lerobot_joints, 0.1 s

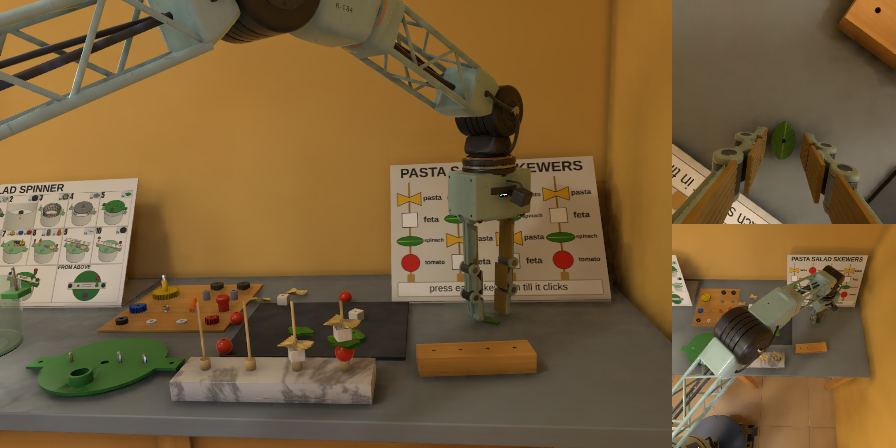R joints -15 64 52 0 64 107, 1040 266 37, -1 0 -100, -100 4 1, 45. Torso joints 155. Base. Camera 405 -496 404, 40 89 -21, 90 -42 -6
{"j1.pos": -14.7, "j2.pos": 64.3, "j3.pos": 52.0, "j4.pos": 0.1, "j5.pos": 64.0, "j6.pos": 107.2, "grip.pos": 26, "t1.pos": 154.9, "forward.pos": 0.0, "left.pos": 0.0, "turn_left.pos": 0.0}

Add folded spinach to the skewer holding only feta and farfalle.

{"j1.pos": -14.7, "j2.pos": 64.6, "j3.pos": 52.7, "j4.pos": 0.0, "j5.pos": 62.8, "j6.pos": 107.2, "grip.pos": 26, "t1.pos": 155.0, "forward.pos": -0.1, "left.pos": 0.1, "turn_left.pos": 0.0}
